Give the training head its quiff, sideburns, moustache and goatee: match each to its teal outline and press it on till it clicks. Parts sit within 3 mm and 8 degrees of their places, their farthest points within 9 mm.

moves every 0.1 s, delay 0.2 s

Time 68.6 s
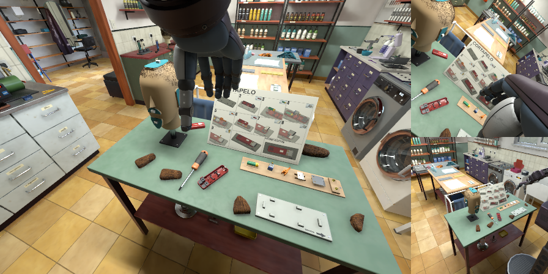C540 R498525299500600500535500594081t513490603i518589604m503590605r489590602l476588586e548481242 E521540

R498500500 B522477562
B518480552
B514484541
B510488530
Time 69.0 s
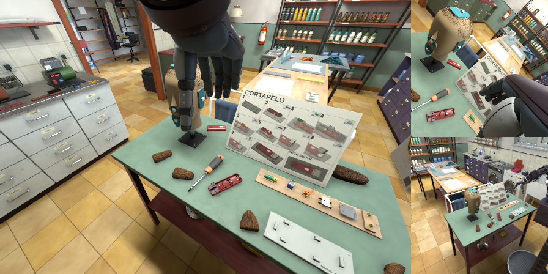C540 R498525299500600500535500594081t513490603i518589604m503590605r489590602l476588586e548481242 E521540

B506493518
hold
hold
hold
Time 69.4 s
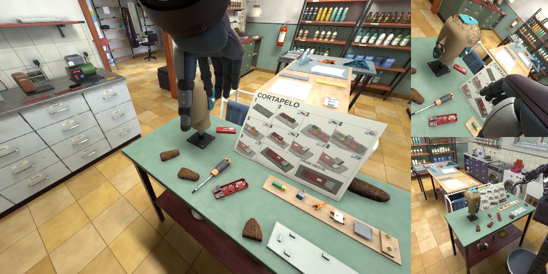C540 R498525299500600500535500594081t513490603i518589604m503590605r489590602l476588586e548481242 E521540

hold
hold
hold
hold
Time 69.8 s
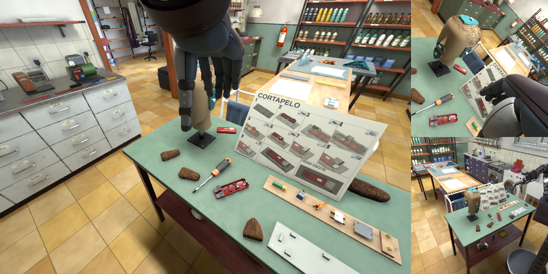C540 R498525299500600500535500594081t513490603i518589604m503590605r489590602l476588586e549482242 E521540

Ri501500500r500487501l500496502
Ri502500500m501500500r500463494l502476506
Rm502500500r502447471l505451493
Rr502458456l506450470
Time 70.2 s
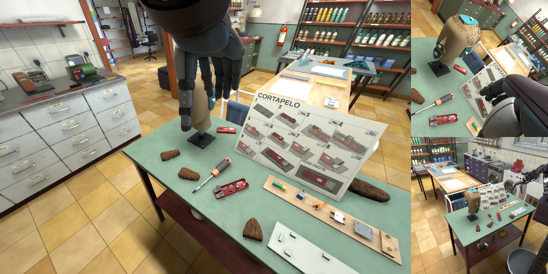C540 R498525299500600500535500594081t513490603i519589604m503590605r489575603l477581589e549482242 E521540

Rr502481462l504469460
Rr501496482
Rl500500489
Rt500503501i500496501m500496500r500500496l500501496
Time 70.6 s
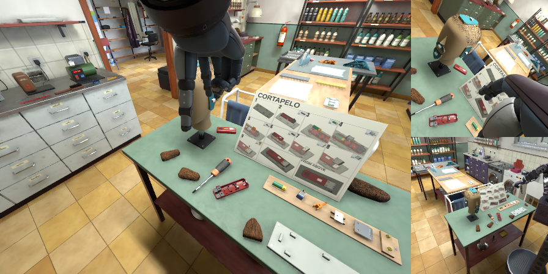C540 R498525299500600500535500594081t513489603i520589604m505590605r491534559l482532554e549482242 E521540

R507504501t500505501i500492501m500495500e504499496
R517510503499500501500m500495500e510499491
R530515503499501502500t500506501i500495500m500495500e522501490
R540518503499501502500t500503501i500499500m500499500e532505493
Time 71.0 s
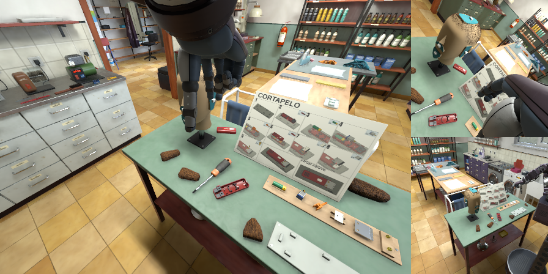C540 R501527299500600500535500594077t513494604i520582605m505585605r492534556l482533550e551481240 E521540

R547520502499501502500t500515502i500494501m500493500r500500499l501500499e540509493
R550520500499501502500t500503500i500498500m500498500r500499500l501500500e543512492
R552519498499502502500t500517501i500491501m500491500r500500498l501500498e545515489
R552518497499502502500t500494498i500503499m500501500r500500501l500500501e543517487
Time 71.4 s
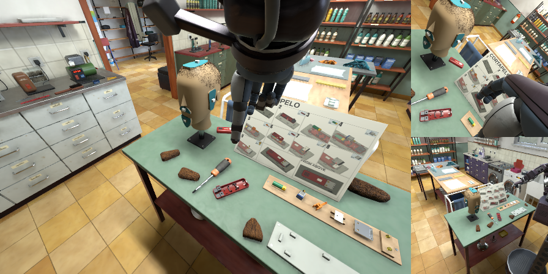C540 R519535300496600498536503593062t513504606i520577606m505580605r492534555l482533550e566484237 E521540

R551518496499502502500t500494499e542520485
R552517496499502502500r500500501l500500501e544526486
R551517496499502501500
R552517496499502501500
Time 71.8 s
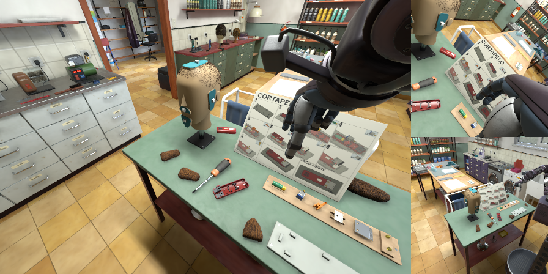C540 R540542299492600497539506592068t513500605i520579605m505580605r492534556l482533550e584493232 E521540

R551517496499502502500
R551517496499502502500
R551518498499503502500e527533479
R551518499500503502500e523533479
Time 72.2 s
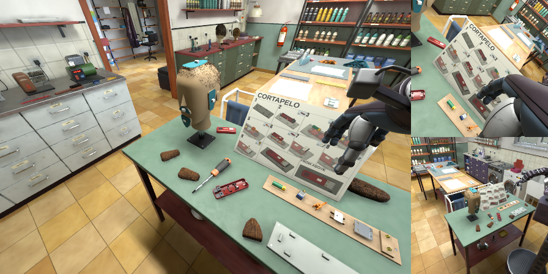C540 R562549297489599496541508591070t513498605i520580605m505580605r492534556l482533550e600507225 E521540

R550518500500503502500e520532481
R551520501501503501500e518533484
R551522504501502501500
R550522506501502502500
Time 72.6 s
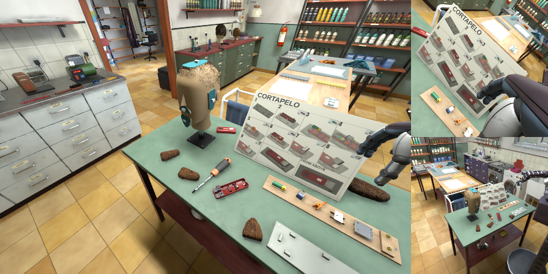C540 R583557298485599497544510589070t513498605i520580605m505580605r492534556l482533550e608520217 E521540

R549524508501503502500
R546525511502504501500e509526499
R545527513502504501500e507522503
R543527516503503502500e506520507
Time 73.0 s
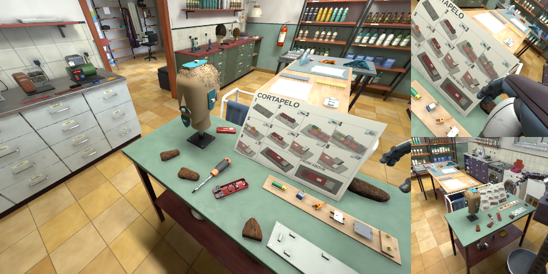C540 R603567301482598499547510588070t513498605i520580605m505580605r492534556l482533550e612531215 E521540

R542528519503503502500e504515510
R540530521503503501500e503512516
R537532524504504501500e502510521
R533533526505504501500e501509525
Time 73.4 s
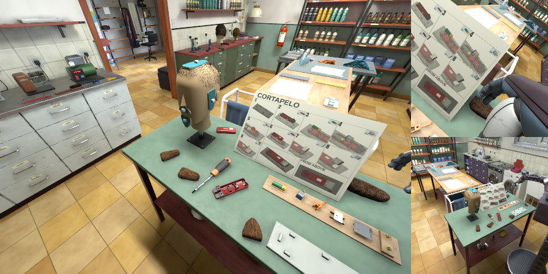C540 R621579308479598502551509586070t513498605i520580605m505581605r492534556l482533550e614538220 E521540

R530534528505503501500e499509528
R527536529505503501500
R521535527506504501500
R514532523506504501500
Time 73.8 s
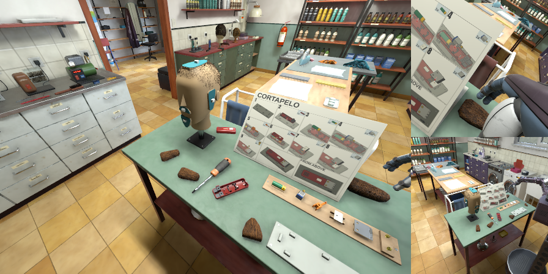C540 R634594319477597509554505584070t513498605i520580605m505581605r492534556l482533550e614542231 E521540

R506525517505503501500
R500518511504502501500
R497509505
R497503502
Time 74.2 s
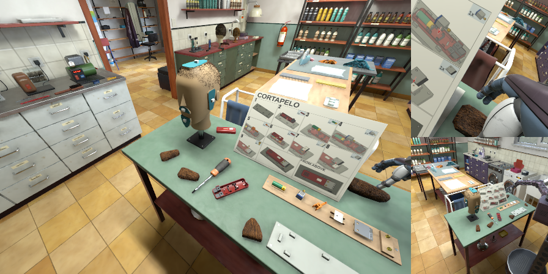C540 R639605326476596516558501582070t513498605i520580605m505581605r492534556l482533550e613548239 E521540

hold
hold
hold
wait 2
R497498499
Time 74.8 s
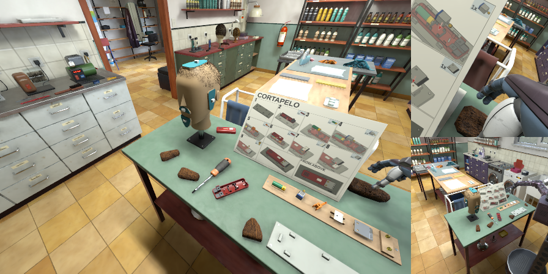C540 R638606327476596517558500582070t513498605i520580605m505581605r492534556l482533550e613549239 E521540

R497497499
hold
hold
hold
R508507499500503499500
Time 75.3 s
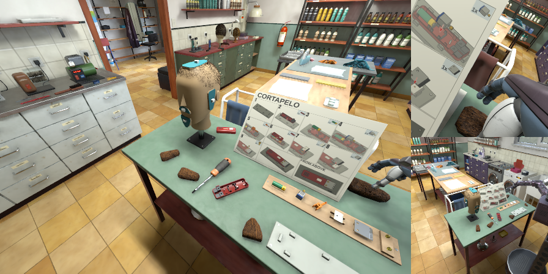C540 R638605327476596517558500582070t513498605i520580605m505581605r492534556l482533550e613548239 E521540

R517514499500505498500
R522519501499506495500
R522519504499504492500
R516515505498502491500
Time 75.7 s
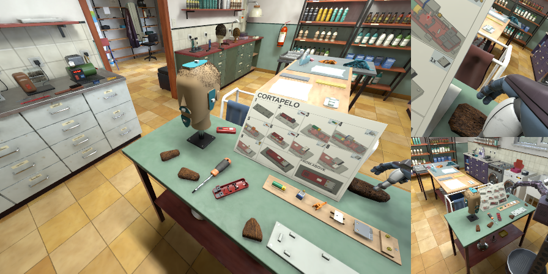C540 R644610327480596517562499578070t513498605i520580605m505581605r492534556l482533550e612551242 E521540

R510510505498499493500
R504504503499499496500
R501501500
R499499499
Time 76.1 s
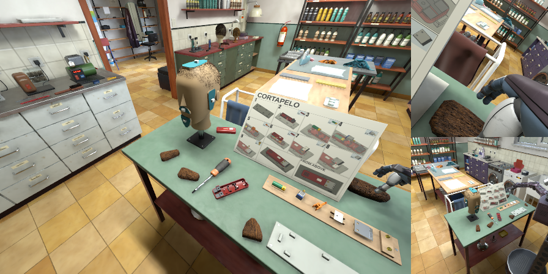C540 R650615329488598515562495578070t513498605i520580605m505581605r492534556l482533550e611554247 E521540

hold
hold
B500496500
B501486500
B503475500
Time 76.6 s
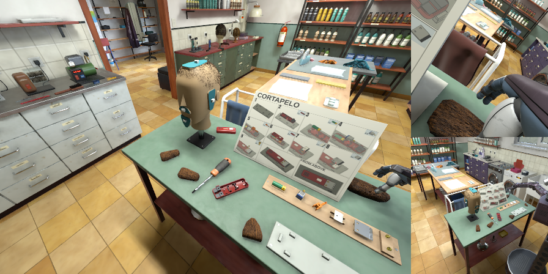C540 R650615329489598516562495578070t513498605i520580605m505581605r492534556l482533550e611554247 E521540

B503469500
B502474499
B501486500
hold
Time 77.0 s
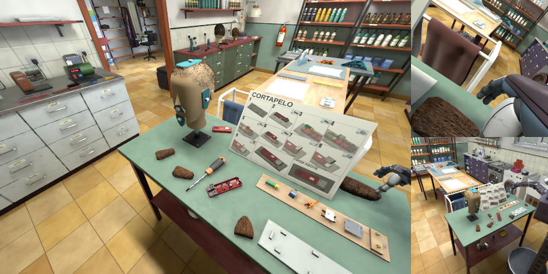C540 R650616329489598516562495578070t513498605i520580605m505581605r492534556l482533550e611554246 E521540

hold
hold
hold
hold
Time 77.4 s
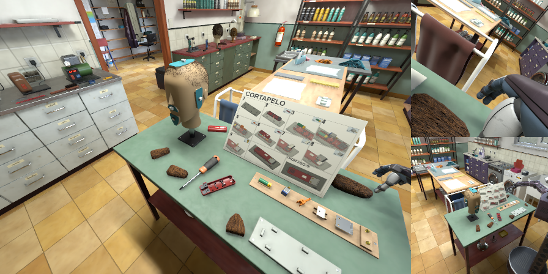C540 R650615329489598515562495578070t513498605i520580605m505581605r492534556l482533550e611554247 E521540

hold
hold
hold
hold
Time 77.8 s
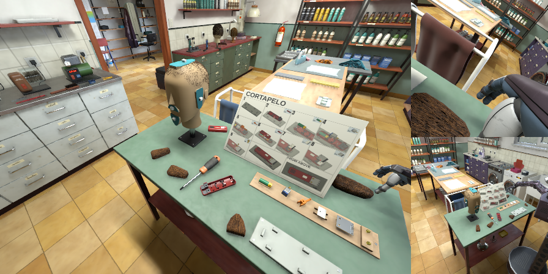C540 R650615329489598516562495578070t513498605i520580605m505581605r492534556l482533550e610554247 E521540

hold
R493501503500499501500t500497500i500503501m500503500
R487503509499498502500
R480503515497497501500i500502500m500502500
R477503517496496500500
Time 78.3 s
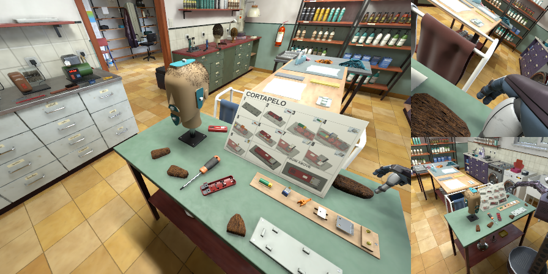C540 R648616330488598515562495579073t513497605i520582606m505582605r492534556l482533550e610555248 E521540

R480509513496497499500
R488517506497498499500
R495518502
R498513501
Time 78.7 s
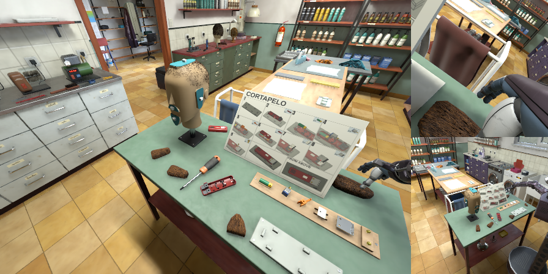C540 R641619336487599510558500581075t513495605i520583605m505583605r492534556l482533550e607556254 E521540

R498506500500500499500
R498501499
hold
hold
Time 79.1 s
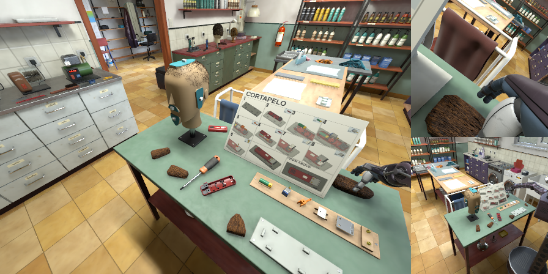C540 R640624336488599509558500582075t513495605i520583605m505583605r492534556l482533550e606558255 E521540

R499499499
hold
R499500499
R499504499
R499509499500501500500t500504500i500496500m500496500
R499512500
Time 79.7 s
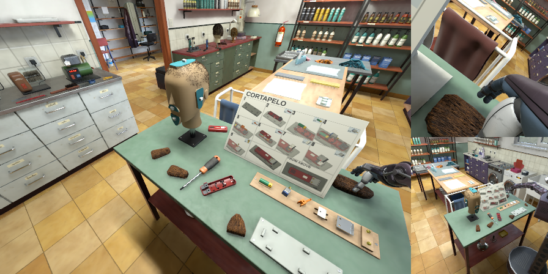C540 R640624336488599509558500582075t513495605i520583605m505583605r492534556l482533550e606559255 E521540

R498513500m500496500
R498512500i500499500m500499500
R499509499t500510501i500494501m500494500r500500499l500500499
R499506499t500503500i500497500m500498500
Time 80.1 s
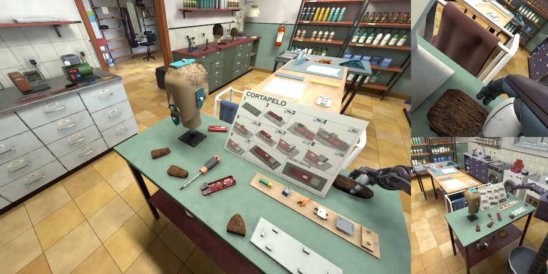C540 R640629336488599509558500581067t513499605i520579605m505579605r492534556l482533550e605562257 E521540

R499503499t500513500i500493500m500493499r500500498l500500498
Rt500496499i500503500m500503500r500500501l500500501
Ri500504500r500500501
Rt500495499i500501499m500495500
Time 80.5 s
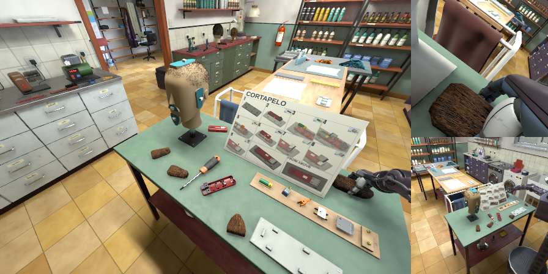C540 R641632336488599509558500581055t513507605i520574606m505574605r492534554l482533549e605564257 E521540

Ri500502500m500495500
Ri500502500
Rm500495500
Rm500495500
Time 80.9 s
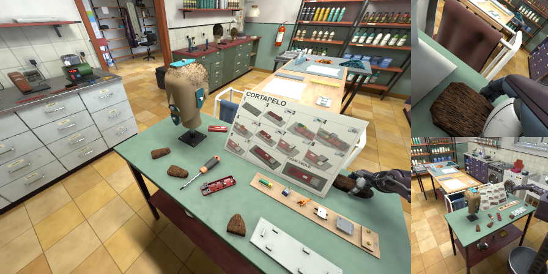C540 R641632336488599509559500581060t513502604i520578605m505572605r492534556l482533550e605564257 E521540

Ri500501500m500495500
Rm500495500
Rm500495500
Rt500506500i500498500m500498499
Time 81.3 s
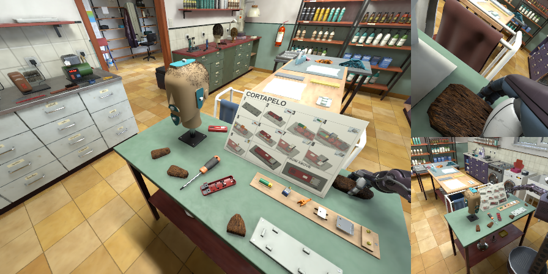C540 R641632336488599509558500581059t513502604i520580606m505568605r492534556l482533550e605564257 E521540

Rt501518500i500493501m500495499r500500498l501500498
Rt501529497i499488501m500490497
Rt501528496i499488500m500486496r500500497
Rt500525496i499490499m500481495l501500498
